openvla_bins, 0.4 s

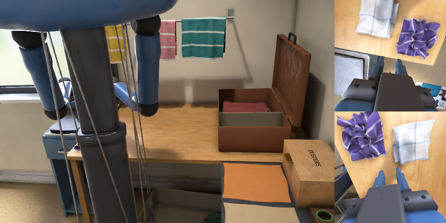R -297 57 1615, -6 89 44, 17 -43 89, 34. L -492 39 1664, 29 87 39, -16 45 -88, 35. Base. Camera 1516, -8 -92 -38

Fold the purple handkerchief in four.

100 147 143 118 132 120 81 115 130 126 128 128 128 94 128 128 128
